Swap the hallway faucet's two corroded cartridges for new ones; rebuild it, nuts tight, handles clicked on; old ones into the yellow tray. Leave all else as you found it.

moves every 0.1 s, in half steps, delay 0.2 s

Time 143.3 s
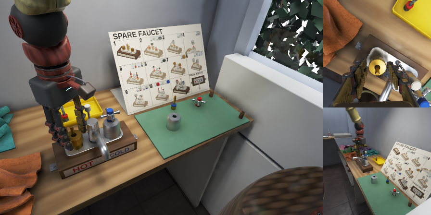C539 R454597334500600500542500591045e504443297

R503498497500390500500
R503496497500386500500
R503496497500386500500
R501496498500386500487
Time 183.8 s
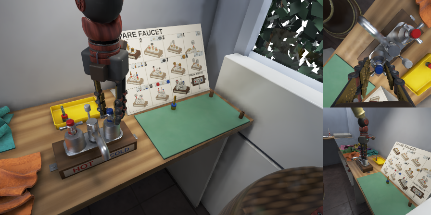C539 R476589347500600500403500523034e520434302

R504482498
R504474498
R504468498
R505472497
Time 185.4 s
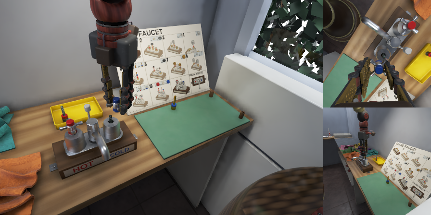C539 R485580350500600500408500539034e527428300

R599518531501524498500
R599522531501522498500
R599524531501522498500
R599528531501522498500
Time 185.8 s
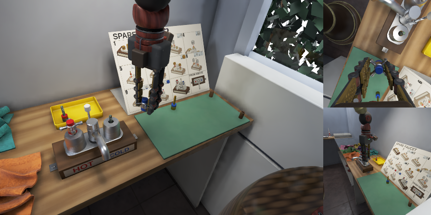C539 R502584356499600500415500553034e534428303

R597532532501520498500
R596536531501520498500
R594540530501522498500
R590544529501524498500
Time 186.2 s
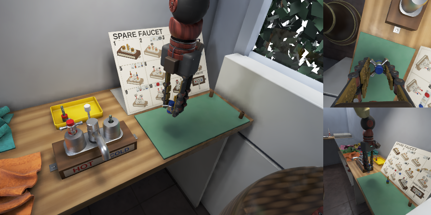C539 R524592364499600500425500567034e544432312

R584550527501524498500
R569552523501522498500
R553556517501522498500
R532552511501520498500
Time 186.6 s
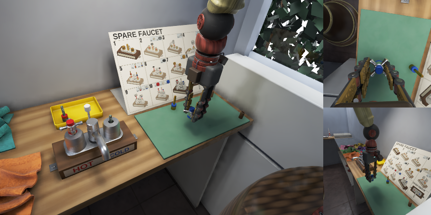C539 R539601368499600499436500577034e550437319

R519546505501516498500
R507532501
R503522497503504500500
hold
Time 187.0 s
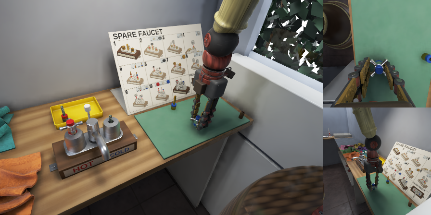C539 R545612371500600499447500585034e553447328

R501500498500500500500
hold
hold
hold
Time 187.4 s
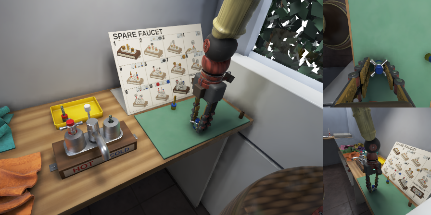C539 R545614371500600500447500585034e553448329

hold
R501498498500500500519
hold
hold
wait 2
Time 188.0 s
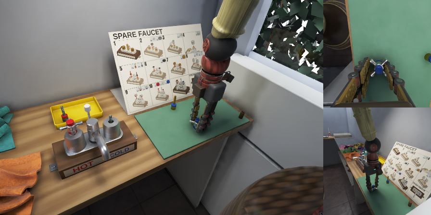C539 R545614371500600500447500585037e553448329

hold
hold
hold
hold
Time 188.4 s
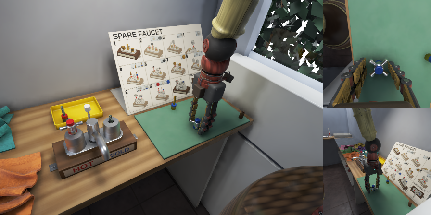C539 R545614371500600500447500585053e553448329

hold
R503478497
R503460497
R501450498
R498454496500500500510
R482464493
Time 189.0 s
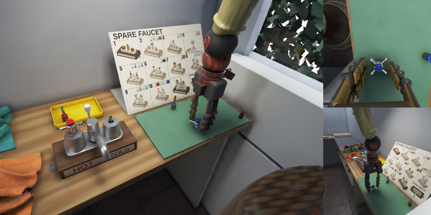C539 R545609371500600500447500585053e554443325

R463472485
R438474475
R417468472
R406466467
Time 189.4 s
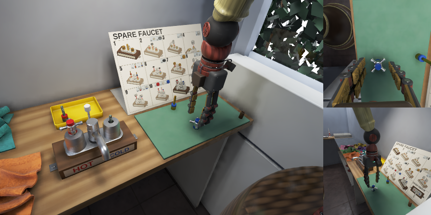C539 R540602369500600500447500585063e550439320

R404468463
R401468463
R401470463
R402468465
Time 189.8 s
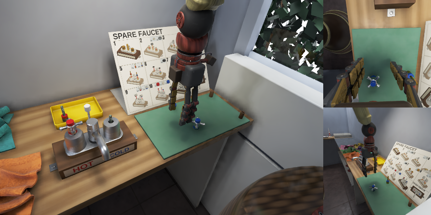C539 R520596362501600501447500585063e539435313

R402468465
R402470465
R404472466499500504500
R411476469
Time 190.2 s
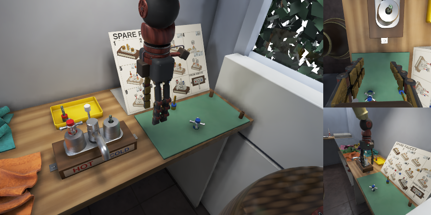C539 R500590356501600501447500585063e530432306

R422478473
R438484475
R450488480
R469504488
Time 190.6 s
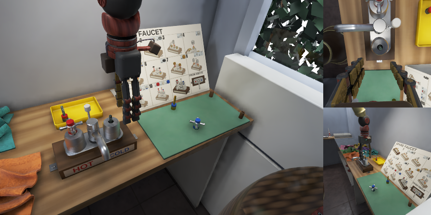C539 R483587350500600501447500585063e524432302

R485520493
R497536497
R500544500
R501540498
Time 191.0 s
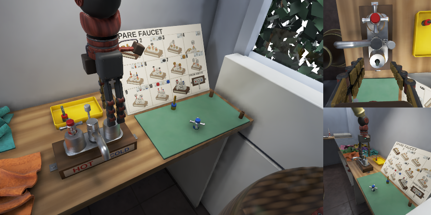C539 R476588348500600500447500585063e520434301

R503530497500500500480
R503514497
hold
hold
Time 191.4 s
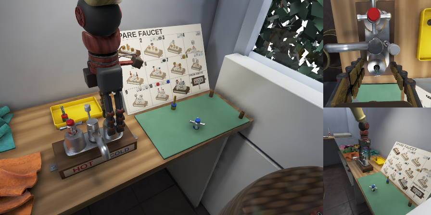C539 R475596348500600500447500585063e516439305

hold
hold
hold
R501478498
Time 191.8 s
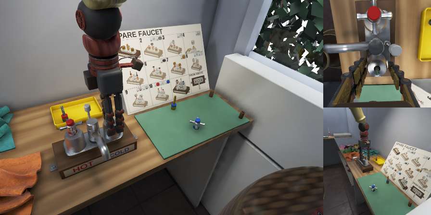C539 R475597348500600500447500585048e516440305

R504458498500500500494
R503438500
R504434498
R503432497
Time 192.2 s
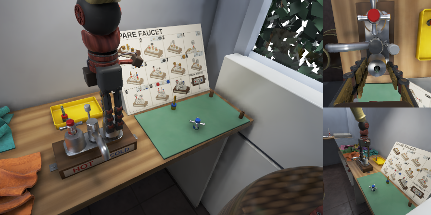C539 R475593348500600500447500585047e518437304

R503434497
R504440501
R510452503500500500500
R527470511
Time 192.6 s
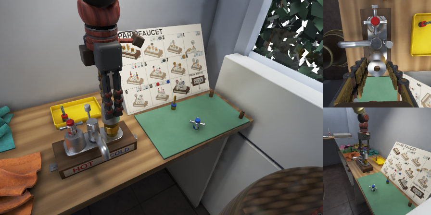C539 R475580347500600500447500585047e523429298

R546490519
R567512531
R582528538
R588540541
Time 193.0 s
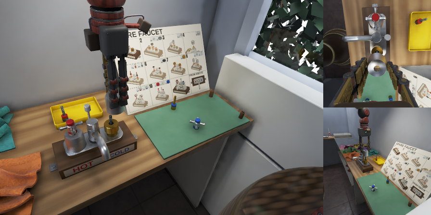C539 R480574350500600500447500585047e527426297

R588546541
R588552541
R585552541
R584556540
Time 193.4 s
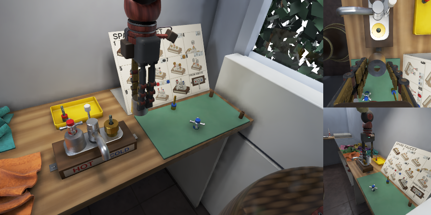C539 R497582358499600499447500585047e533429305

R581558537
R572558532
R558552527
R542548518
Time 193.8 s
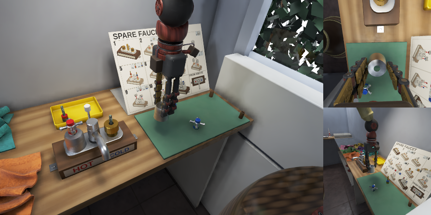C539 R514594367499600499447500585047e538436315

R527544511
R513534506
R506522499
R501510498
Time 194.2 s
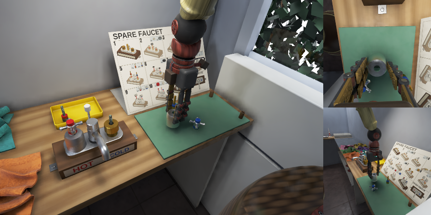C539 R523606371500600500447500585047e541445324

hold
hold
R501498498500500500513
hold
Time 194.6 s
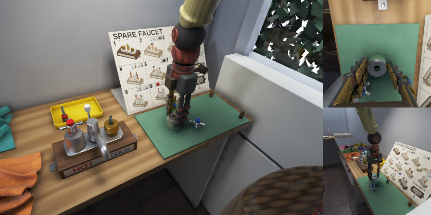C539 R524609371500600500447500585047e541446325

hold
hold
hold
hold
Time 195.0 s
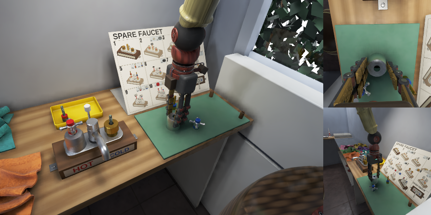C539 R524609371500600500447500585047e541446325

R504496498
hold
hold
hold
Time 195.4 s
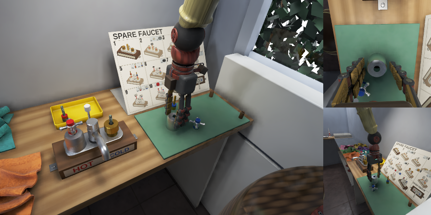C539 R524609371500600500447500585060e541446325

R501478498
R500462497500502500491
R495452496500508500500
R487456487500516500500
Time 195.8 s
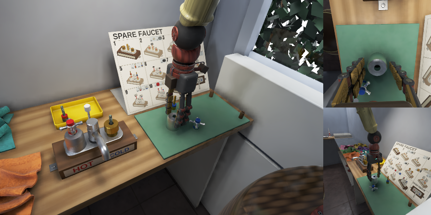C539 R523605372500600500448500585060e541443323

R465454479500522500500
R444452470500526500500
R425452462500526500500
R417454456499524502500
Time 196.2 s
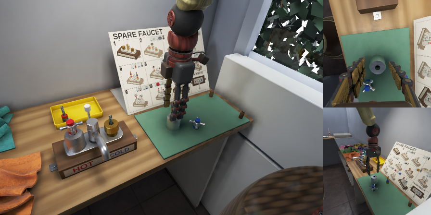C539 R518598369500600501458500591054e540439319

R414456454499524502500
R414458454499524502500
R414462454499524502500
R414466454499522502500
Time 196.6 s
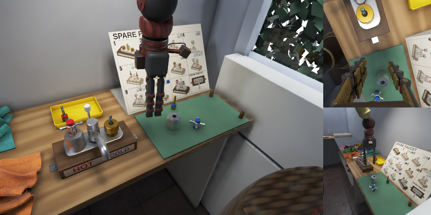C539 R501589360501600501475499597051e533433309

R420474459499522502500
R429482463499524502500
R444496470499524504500
R459510477499524504500
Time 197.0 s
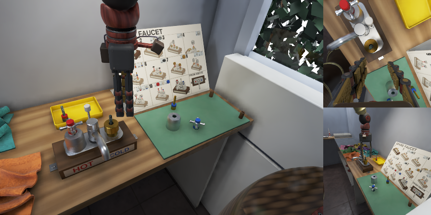C539 R483583351501600501492499600051e526430302

R480528486499518502500
R492540494500510500500
R500548497
R501548498
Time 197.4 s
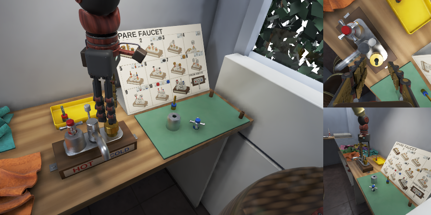C539 R475587348501600500506500600051e521433301

R504538498499500502500
R504528498499500502481
R503512500
hold
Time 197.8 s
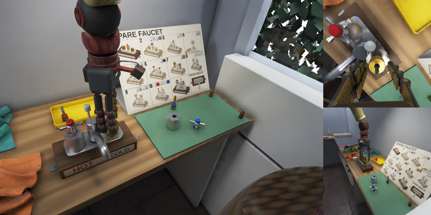C539 R475597348500600500507500600051e516440305

R501496498
hold
hold
hold
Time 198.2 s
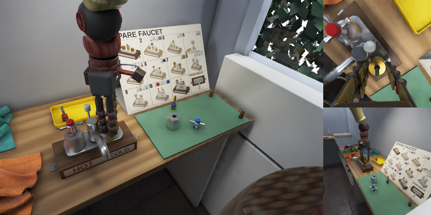C539 R475598348500600500507500600040e516440305

hold
R503498500502456501490
R503498500500410500500
R503498500501386498500
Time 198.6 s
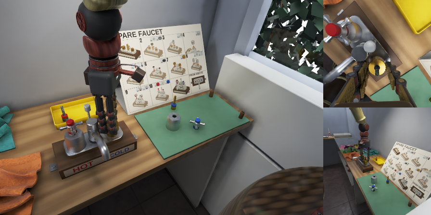C539 R475598348500600500505500600039e516440305

R503498500501384498500
R503498500503384500500
R503498500502384501510
R503498500502386501507
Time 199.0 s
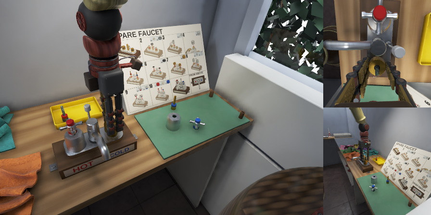C539 R475598348500600500433500574039e516440306

R503498500503392500500
R503498500503430500500
R503496500502480501500
R503496500500540500500
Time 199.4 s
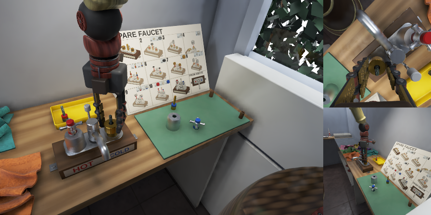C539 R475598348500600500400500507041e516440306

R503496497500586500500
R503496497502610501500
R503496497502614501500
R503496500500614500500
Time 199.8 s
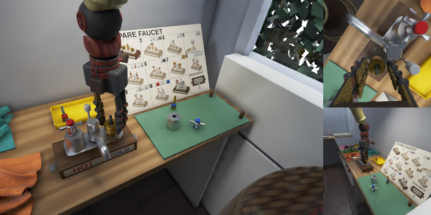C539 R475598348500600500409500541046e516440306

R503496500499614502486
R503496500499614502500
R503496497500606500500
R501496498500568500500
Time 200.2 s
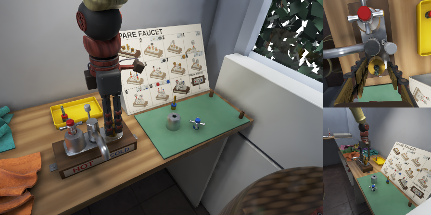C539 R475598348500600500477500597046e516440305

R501496498500520500500
R503498500500460500500
R503498500502414501500
R503498500502390501500
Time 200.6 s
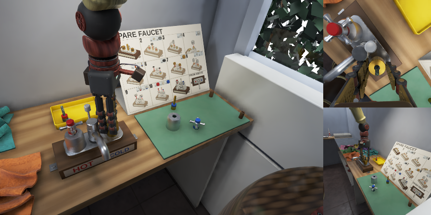C539 R475598348500600500496500600040e516440305

R503498500500384500500
R503498500501384498490
R503498500503384500510
R503498500503384500506
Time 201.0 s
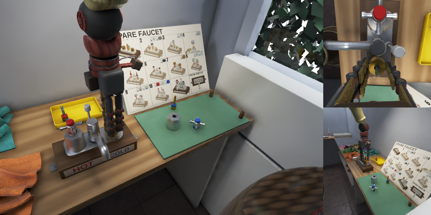C539 R475597347500600499426500567039e516440306

R502498501501392498500
R502498501500430500500
R502498501502478501500
R503496500502540501500
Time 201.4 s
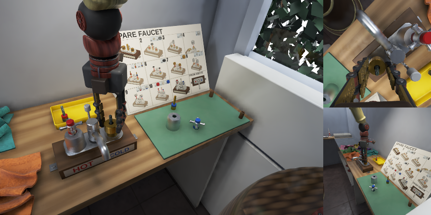C539 R475597348500600499400500507040e516440306

R504496495500586500500
R504496495500610500500
R503496497500614500500
R503496500502614501500
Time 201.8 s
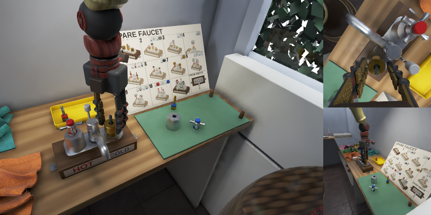C539 R475598348500600500413500550046e516440306

R503496500500614500487
R504496498500614500500
R501496498499606502500
R500496500502568501500
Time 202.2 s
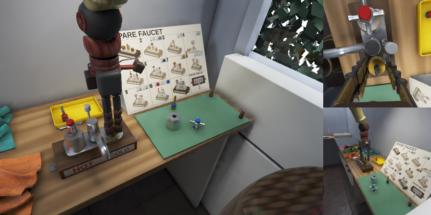C539 R476598348501600500477500597040e516440305

R500496500502520501500
R500496500500460500500
R500496500500414500490
R500496500500390500500
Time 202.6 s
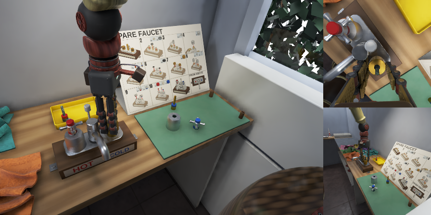C539 R476598347500600500503500600039e516440305

R500496500500384500500
R500496500500382500500
R500496500500382500510
R501496498500384500507
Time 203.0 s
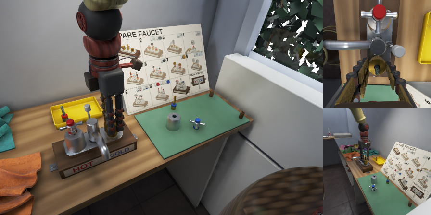C539 R475598348500600500426500567039e516440305

R501496498500392500500
R501496498500430500500
R501496498500480500500
R504496498500540500500
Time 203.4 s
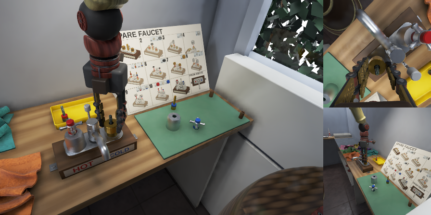C539 R475597348500600500400500504045e516440305

R504496498500586500500
R504496498500610500500
R503496497500614500500
R501496498500614500500
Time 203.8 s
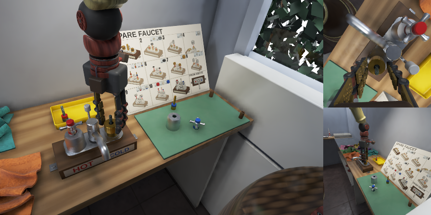C539 R475597348500600500413500550046e516440305

R501498498502614501486
R503498500502614501500
R504496498499606502500
R504494498499568502500
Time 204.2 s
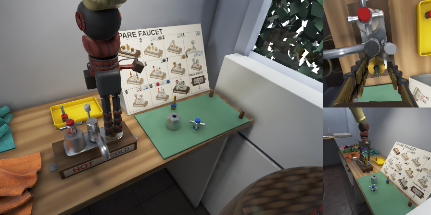C539 R475598348500600501467500594046e516440305

R503496500
R502496501502504501500
hold
R503496500500500500490
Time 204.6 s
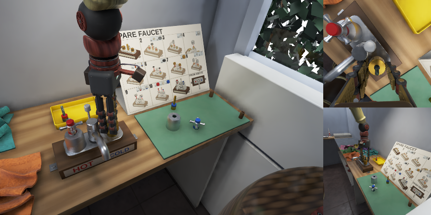C539 R475598348500600500507500600040e516440305

hold
hold
hold
hold
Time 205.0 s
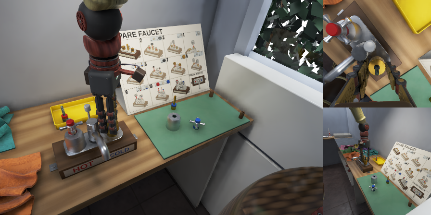C539 R475597348500600500507500600039e516440305

hold
hold
R503496500500454500500
R503496500501410498500
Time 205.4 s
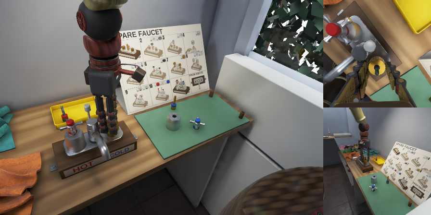C539 R475597348500600500507500600039e516440305

R503496500501388498500
R503496500501386498500
R503496500500384500500
R503496500500384500510
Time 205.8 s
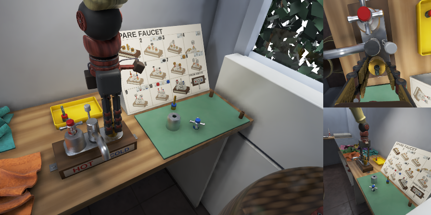C539 R475597348500600500442500581039e516440305

R503496500503384500507
R503496500503390500500
R501496498500428500500
R503496497500480500500
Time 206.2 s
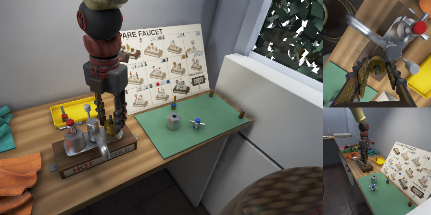C539 R475597348500600500401500514046e516440305

R503496497500542500500
R503496497500586500500
R501496498500610500500
R503498500500614500500
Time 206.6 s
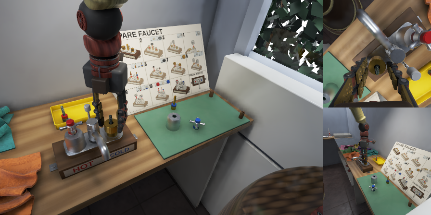C539 R475597348500600500405500531046e516440305

R503498500502614501500
R504496498500614503486
R503496497499614502500
R504496498499608502500
